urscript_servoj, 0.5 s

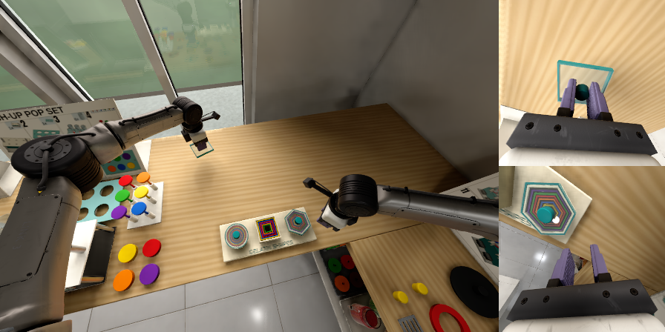R joints 96 53 -111 128 83 -75 16, 397 -218 103, 0 1 -100, 86 -50 0, 29. L joints 90 31 -105 65 96 -76 -19, 657 252 89, 0 0 -100, -79 -61 0, 21. Torso joints 308. Base. Camera 229 7 624, 54 5 -84, 10 -100 0
servoj([1.6840, 0.9208, -1.9395, 2.2382, 1.4523, -1.3039, 0.2784]) # right
rq_move(176) # right
servoj([1.5656, 0.5427, -1.8311, 1.1410, 1.6773, -1.3274, -0.3252]) # left
rq_move(198) # left
set_torso([0.308])
set_base([0.000, 0.000, 0.0000])

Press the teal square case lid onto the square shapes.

servoj([1.6840, 0.9528, -1.9451, 2.2321, 1.4475, -1.3057, 0.2413]) # right
servoj([1.6050, 0.5691, -1.8663, 1.5809, 1.6017, -1.2885, -0.0211]) # left
rq_move(202) # left
set_torso([0.310])
set_base([0.000, 0.000, 0.0001])
